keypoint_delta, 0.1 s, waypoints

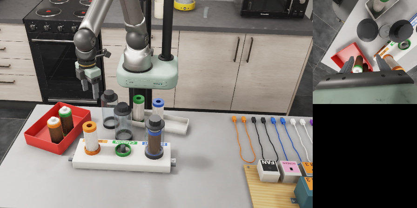R -247 710 1042, 0 100 -1, 68 0 -74, 66. Base. Camera 911, 1 59 81, 100 -2 0

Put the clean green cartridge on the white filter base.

R573497522504501504498501499 B500499500
